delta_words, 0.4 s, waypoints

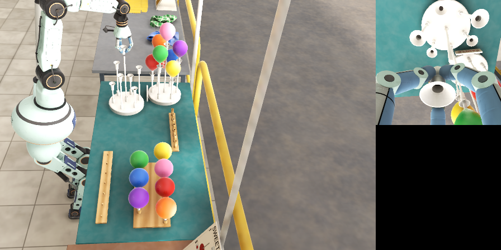R -280 1023 1810, 1 100 -1, 51 0 86, 11, tips 0 -12 145, 10 4 145, -15 8 145. Base. Camera 1435, 5 65 76, 100 -8 0

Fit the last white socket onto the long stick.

R right 1 down 1 away 32 tipaway 0 close 11t501507497i490495495m514492492
